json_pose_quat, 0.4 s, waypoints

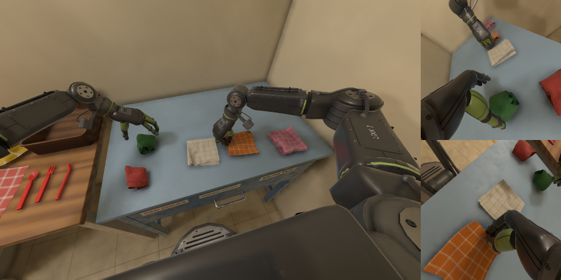R 454 -199 850, 1 -38 -92, -5 92 -38, 0, tips 15 42 123, 22 56 127, 4 55 126, -13 57 123, -29 59 110. L 537 153 911, -1 1 -100, 0 100 1, 96, tips 15 12 123, 21 -106 124, 4 -107 125, -12 -107 122, -28 -103 103. Base. Head -15 52. Camera 96 -20 1369, 59 -16 -79, -26 -97 0
{"right": {"position": [0.454, -0.199, 0.850], "rotation": [0.001, -0.024, 0.980, -0.196], "gripper": 0.000, "thumb": [0.015, 0.042, 0.123], "index": [0.022, 0.056, 0.127], "middle": [0.004, 0.055, 0.126], "ring": [-0.013, 0.057, 0.123], "little": [-0.029, 0.059, 0.110]}, "left": {"position": [0.537, 0.153, 0.911], "rotation": [0.006, 0.001, -1.000, -0.003], "gripper": 0.096, "thumb": [0.015, 0.012, 0.123], "index": [0.021, -0.106, 0.124], "middle": [0.004, -0.107, 0.125], "ring": [-0.012, -0.107, 0.122], "little": [-0.028, -0.103, 0.103]}, "base": [0.000, 0.000, 0.000], "head": [-0.263, 0.909]}

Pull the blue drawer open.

{"right": {"position": [0.454, -0.198, 0.849], "rotation": [0.000, -0.024, 0.981, -0.191], "gripper": 0.040, "thumb": [0.015, 0.020, 0.124], "index": [0.021, 0.074, 0.125], "middle": [0.004, 0.074, 0.125], "ring": [-0.012, 0.074, 0.121], "little": [-0.028, 0.076, 0.109]}, "left": {"ring": [-0.012, -0.106, 0.121], "little": [-0.029, -0.104, 0.102]}, "head": [-0.265, 0.909]}
